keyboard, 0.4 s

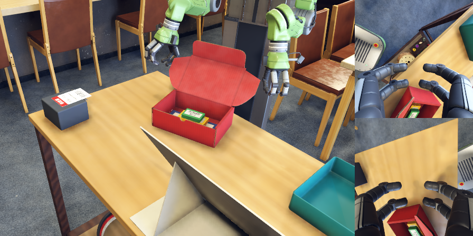R -52 553 1201, -27 95 -14, 80 30 52, 41, tips 19 -30 130, 18 27 130, -18 25 130, -18 -21 130. L 353 553 983, 4 95 -30, 1 -30 -95, 28, tips 19 24 131, 18 -20 131, -18 -18 131, -18 18 131. Base. Camera 672, 2 56 83, 100 -4 0

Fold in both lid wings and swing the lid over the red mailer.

R> d1 f1 x15 thumb 0 6 0 index 0 -6 0 middle 0 -6 0 ring 0 6 0 L> f1 w1 x14 thumb 0 -6 0 index 0 6 0 middle 0 6 0 ring 0 -6 0
